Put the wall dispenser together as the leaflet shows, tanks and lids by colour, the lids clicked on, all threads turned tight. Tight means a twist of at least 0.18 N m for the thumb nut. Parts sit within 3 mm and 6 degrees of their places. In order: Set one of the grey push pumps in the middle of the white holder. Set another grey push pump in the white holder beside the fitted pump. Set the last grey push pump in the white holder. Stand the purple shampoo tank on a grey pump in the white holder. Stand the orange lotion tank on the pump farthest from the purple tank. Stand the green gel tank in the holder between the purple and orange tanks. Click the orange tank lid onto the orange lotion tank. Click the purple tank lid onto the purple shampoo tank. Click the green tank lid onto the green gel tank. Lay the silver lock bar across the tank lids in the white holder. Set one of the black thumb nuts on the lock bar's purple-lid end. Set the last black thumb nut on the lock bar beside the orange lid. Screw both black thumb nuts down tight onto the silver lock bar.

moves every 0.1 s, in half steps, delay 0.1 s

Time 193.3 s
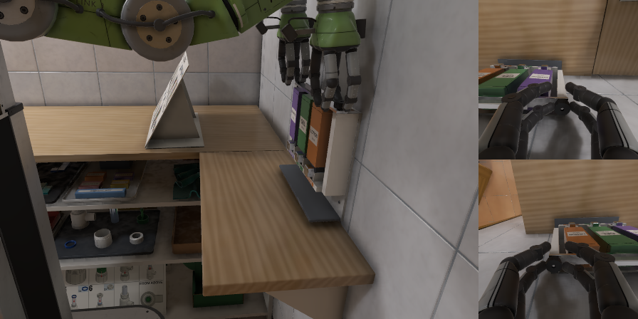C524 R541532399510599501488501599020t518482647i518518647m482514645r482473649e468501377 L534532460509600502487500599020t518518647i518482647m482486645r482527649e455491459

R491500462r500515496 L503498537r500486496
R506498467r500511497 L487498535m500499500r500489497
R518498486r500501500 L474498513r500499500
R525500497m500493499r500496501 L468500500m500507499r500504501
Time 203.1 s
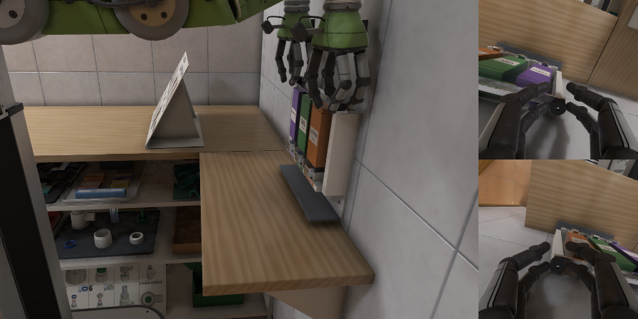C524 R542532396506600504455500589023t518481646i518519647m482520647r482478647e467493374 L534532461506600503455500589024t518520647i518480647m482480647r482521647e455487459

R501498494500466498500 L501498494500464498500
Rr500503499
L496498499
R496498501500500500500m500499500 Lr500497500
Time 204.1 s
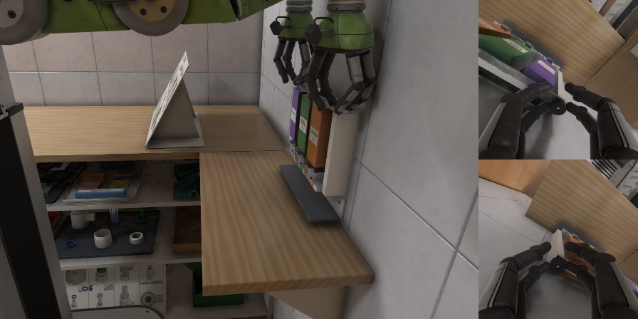C524 R543532395505600505433500574014t518485645i518514645m482519646r482480647e467492373 L535532459505600504433500575011t518514645i518487645m482481646r482520646e455485458

Rt500496502i500506502m500500501r500502500 Lt500505501i500493502m500500501r500498500
Ri500509504 Lt500506502
Rt500495502i500506503r500501500 Lt500503501i500496502
Rt500502499i500496499m500494498r500507498 Lt500496499i500505499m500506498r500493498
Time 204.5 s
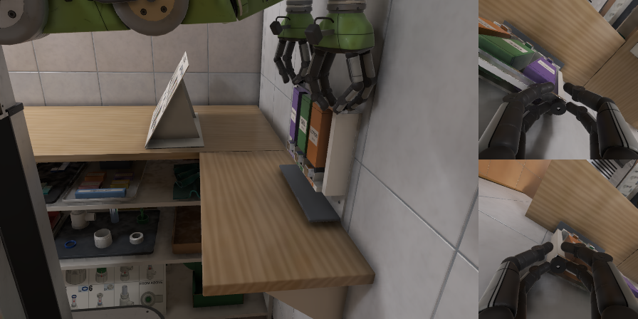C524 R543532395505600505433500574015t518484646i518514645m482520647r482479647e467492373 L535532459505600504433500575016t518516646i518484645m482480647r482521647e455485458

Rt500507497i500489496m500489496r500512496 Lt500491498i500512497m500512496r500488496
Rt500508497i500489496m500488495r500513495 Lt500491497i500514495m500515494r500485494
Rt500505499m500489496r500512496 Lt500495498i500508497m500512496r500487495
Rt500501500i500497499r500511496 Lt500507502i500491503m500502500r500497500
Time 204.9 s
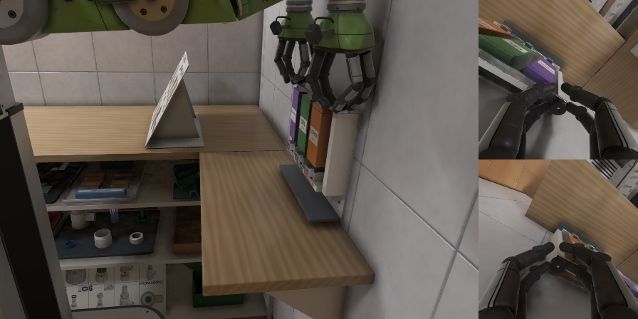C524 R543532395505600505433500574003t518488644i518508643m482518646r482480646e467492373 L535532459505600504433500575001t518510644i518493643m482482646r482520647e455485458

Rt500493503i500511504m500498500r500503500 Lt500508503r500496500
Rr500504500
Rm500498500r500505500 Lm500504500r500494499
Rt500499501i500502501m500499500r500503500 Li500499500m500502499r500496499
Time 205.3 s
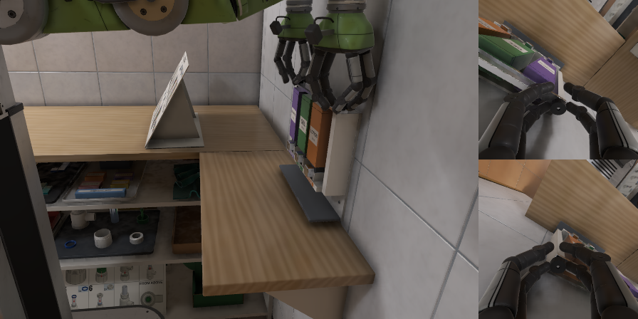C524 R543532395506600505433500574014t518484646i518514646m482519647r482480647e467492373 L535532459505600504433500575016t518516646i518485646m482481647r482520647e455485458

Rt500504499i500494499m500494498r500507498 Lt500496499i500505499m500507498r500492498
Rt500508497i500488496m500488496r500513495 Lt500493498i500511497m500512496r500487496
Rt500510496i500486494m500484494r500517493 Lt500491496i500514495m500515494r500484494
Rt500506497i500491496m500486495r500514494 Lt500494497i500509496m500514495r500485494
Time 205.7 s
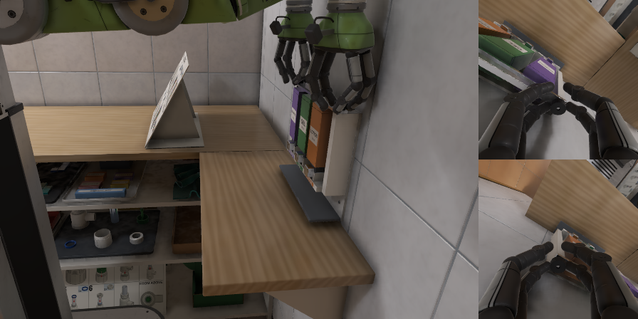C524 R543532395506600505433500574007t518487645i518511645m482519647r482480647e467492373 L535532459505600504433500575009t518513646i518488645m482481647r482520647e455485458

Rt500494503i500509504m500497500r500505500 Lt500505502i500492503m500504500r500495499
Rm500496500r500505500 Lm500504500r500494499
Rm500495500r500506500 Lm500505500
Rr500508499 Lm500507499r500492499
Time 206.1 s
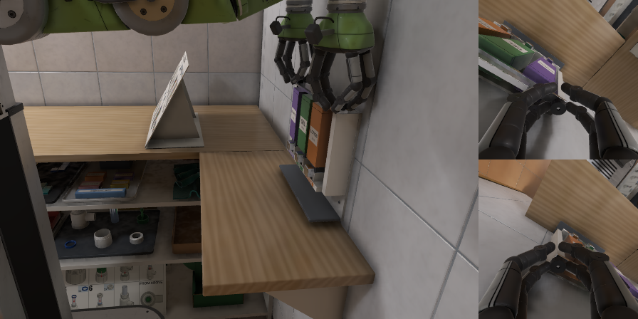C524 R543532395506600505433500574008t518487646i518511646m482519647r482480648e467492373 L535532459505600504433500575008t518513646i518489646m482481647r482520647e455485458

Ri500502500m500493499r500509498 Lr500491498
Rr500510498 Lm500508498r500490498
Rm500492498r500511497 Lm500508498r500489497
Lm500509497
Rm500491497r500512496 Lm500510497r500488496
Rm500490497r500513496 Lr500487496
Rr500514495 Lm500511496r500486495
Rm500489496 Lm500512496
Rr500515494 Lr500485495
Rm500488496r500516494 Lm500513496r500484495
Rm500487496 Lm500513495r500484494
Rm500487495r500517494 Lm500514495r500483494
Rm500486495r500517493 Lr500482493
Rr500518493 Lm500515495
Rm500485495r500519493 Lm500516494r500481493
Rm500485494r500519492 Lr500481492
Rm500484494r500520492 Lm500517494r500480492
Rr500521492 Lr500479492
Rm500483494 Lm500518493r500479491
Rm500483493r500522491 Lr500478491
Rm500482493 Lm500519493
Rr500523491 Lm500519492r500477490
Rm500481493r500524490 Lm500520492
Rm500481492 Lr500476490
Rm500480492r500525489 Lm500521492
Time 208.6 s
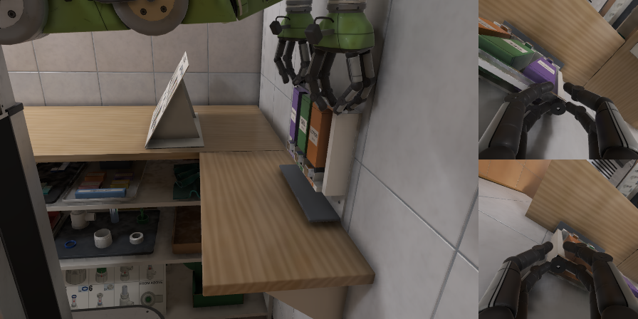C524 R543532394506600505433500574015t518485647i518515647m482518647r482482647e468492373 L535532459505600504433500575014t518515646i518485647m482482647r482518647e455485458

Lm500521491r500475489
Rm500479492r500526489 Lm500522491r500474489
Lr500474488
Rm500478491r500527488 Lm500523491r500473488
Rr500528488 Lm500523490
Rm500477491 Lm500524490r500472487
Rr500529487
Rm500476490 Lm500525489r500471487
Rr500530486 Lr500471486
Lr500470486
Rm500475489r500531486 Lm500526489
Rr500531485 Lm500526488r500469485
Rm500474489r500532485 Lm500527488
Lr500468485
Rm500473488r500533484 Lm500528487r500468484
Lr500467484
Rm500472488
Rm500472487r500534483 Lm500529487r500466483
Rm500471487 Lm500529486
Rr500535483 Lm500530486r500465482
Rm500470486r500535482
Rr500536482
Lm500531485r500464481
Rm500469486r500536481
Rm500469485r500537481 Lm500532485r500463481
Rm500468485 Lm500532484r500463480
hold
Rm500467484r500537480 Lm500533484
Lm500533483
Lm500534483
Rm500466483 Lr500463479
Lm500534482
Lm500535482
Rm500465483
R496498501500504500500m500465482r500537479 L498498502500504500500
R493498505500524500500 L497498504500524500500m500536481
R493498509500550500500m500464481 L495498509500552500500
R492498515500582500500 L492498515500584500500r500462479
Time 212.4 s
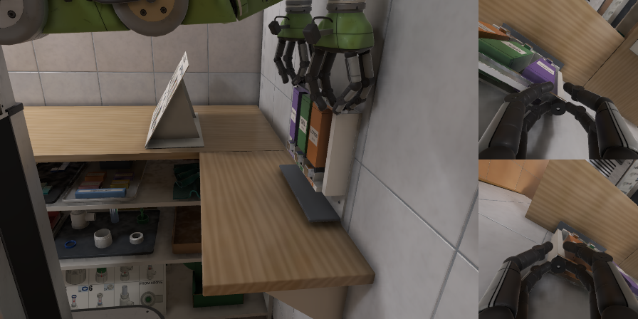C524 R543532395506600504443500582015t518485647i518515647m482518647r482482647e467493374 L534532460506600504443500582014t518515646i518485647m482483647r482518647e455486458

R491498519500606500500 L493500519500608500500
R495498522500618500500 L499500522500618500500m500536480
R499500520500614500500r500538479e514504518 L503498521500612500500
R500500514502574500500 L502498512500572500500
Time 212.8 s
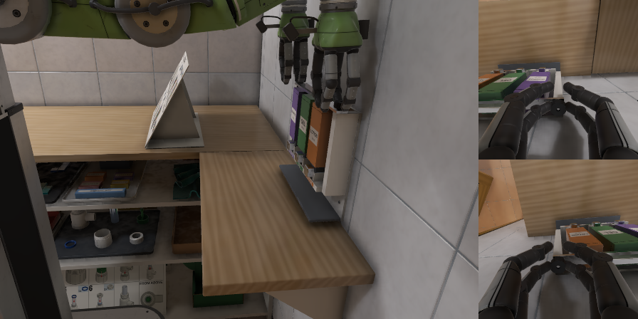C524 R542532398508600499504500600015t518485647i518515647m482518647r482481647e468496377 L533532463506600500505500600014t518515646i518485647m482483647r482518647e455489461

L504498503500530500500r500463479
Rm500464481 L504498499
R502498498500502500500m500464480 L506498497500502498500m500536480
hold
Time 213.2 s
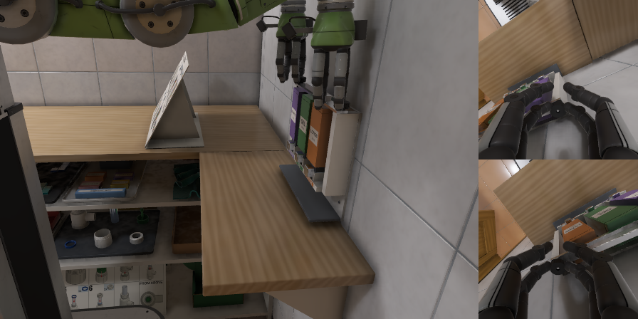C524 R541532400507600497535500594015t518485647i518515647m482517647r482481647e469496378 L533532465505600498536500593014t518515646i518485647m482483647r482517646e456491462

Lr500464480
L500500498500500500500
hold
hold
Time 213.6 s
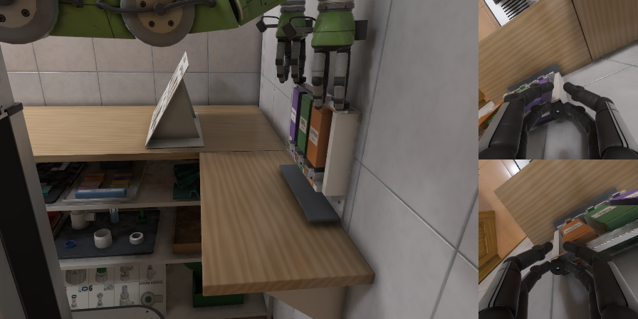C524 R541532400507600497536500593015t518485647i518515647m482517647r482481647e469496378 L532532465505600498536500593014t518515646i518485647m482483647r482516646e455491462

hold
L500500498500500500500r500465481
hold
Rm500464479
hold
L500500498
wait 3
Lr500465482
Rt500495500i500505500m500469482r500534481 Lt500505500i500494500m500530482r500470484
Rt500490500i500510500m500475484r500528483 Lt500511500i500489500m500524485r500476486
Rt500489500i500512500m500479486r500524485 Lt500512500i500488500m500521486r500480487
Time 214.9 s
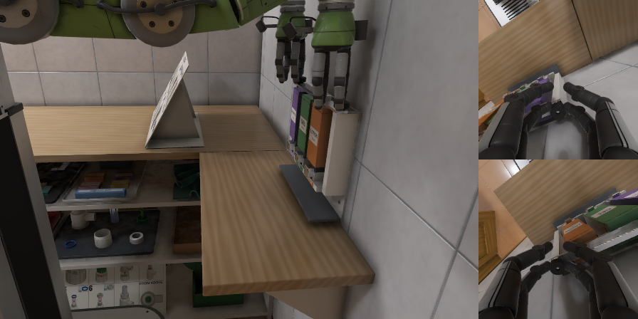C524 R541532400507600497536500593016t518484647i518516647m482516647r482481647e469496378 L532532465505600498536500593016t518516647i518484647m482484646r482516646e455491462

Rm500481487r500523486 Lt500508500m500518488r500481488
Rm500483490r500522488 Lm500517490r500483490
Rm500485492r500521490 Lm500515492r500485492
Rm500487493r500519491 Lm500514493r500487494
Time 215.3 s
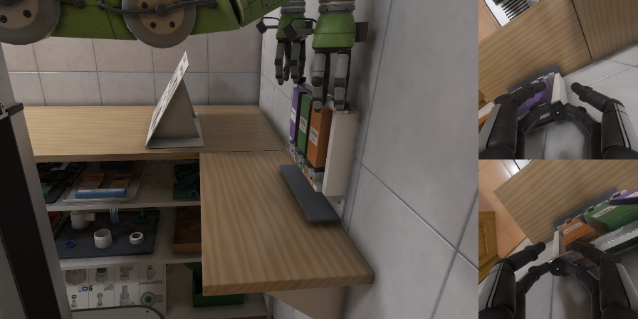C524 R542532400506600497536500593039t518473647i518528647m482517643r482480644e469496378 L532533465505600498536500593039t518527647i518473647m482483643r482517643e455491462

Rm500488494r500518492 Lm500512494r500489495
Rm500490496r500516493 Lm500510496r500490496
Rm500491497r500515494 Lm500508497r500492497
Rm500493498r500513495 Lm500506498r500493498
Rm500494499r500512496 Lm500504499r500495499
Rm500496499r500511496 Lm500503499r500496499
Rm500497500r500509497 L498496500m500501500r500498500
R502494500m500499500r500508498 Lm500499500r500499500
Rm500501500r500506498 Lm500498501r500501501
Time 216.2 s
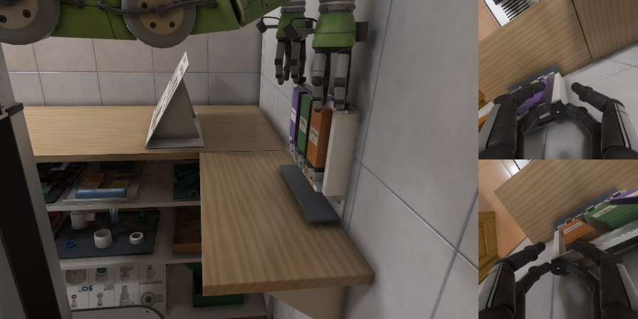C524 R542532399507600497536500593039t518473647i518528647m482519645r482480645e469496378 L532532465505600498536500593039t518527647i518472647m482481644r482519644e455491462

Rm500502501r500505499 Lm500496501r500502501
Rm500503501r500504499 Lm500495502r500504501
Rm500504501r500503499 Lm500493502r500504501
Rm500506501r500502499 Lr500506501
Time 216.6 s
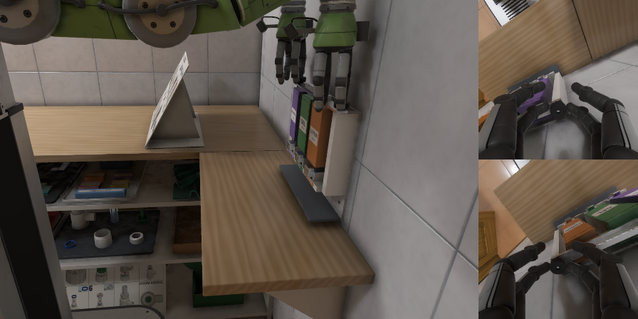C524 R542532399507600497536500593039t518473647i518528647m482521645r482479645e469496378 L533532465505600498536500593039t518527647i518472647m482477645r482522645e455491462

R498496500r500501500 Lm500496501
Rm500504501r500500499
Rr500499500
Rr500499500
Rr500498501
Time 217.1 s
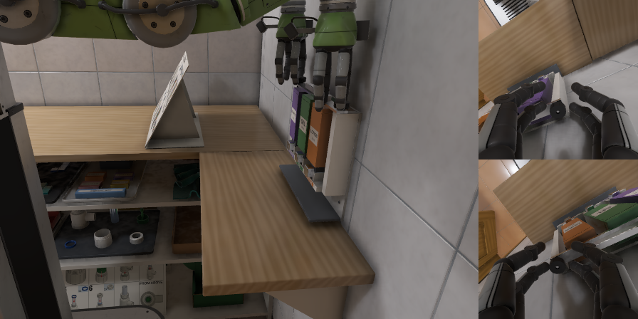C524 R542532400507600497536500593039t518473647i518528647m482527647r482477646e469496378 L533532465505600498536500593039t518527647i518472647m482473647r482527646e455491462

Rr500497501
Rr500496501
hold
R496500497
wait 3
R497498496500476500500t500506500i500495500m500495500r500505500 L501496494500476498500t500495500i500506500m500505500r500496500
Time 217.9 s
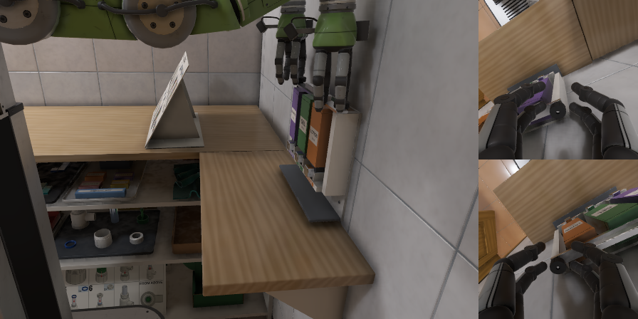C524 R542532399507600497536500593039t518473647i518528647m482527647r482473646e469496378 L533532465505600498536500593039t518527647i518472647m482473647r482527646e455491462

R495498491500450500500 L506496487500452498500
R495498489500440500500t500506500i500495500m500495500r500505500 L504496484500442500500t500495500m500506500r500496500
R498498488500440500500t500502500i500498500m500499500r500501500 L500496486500442500500t500496500i500504500m500504500r500496500
R498500488500442500500t500505498i500493498m500494498r500506498 L498498488500442498500t500497499i500505498m500505498r500496499
